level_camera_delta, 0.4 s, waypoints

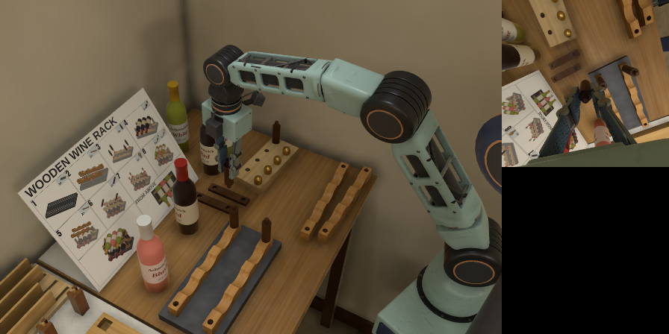R -48 868 872, 0 100 0, 76 1 -65, 21. Base. Camera 1070, 0 71 71, 100 0 0

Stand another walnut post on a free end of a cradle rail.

R445493368499489500491 B500500500
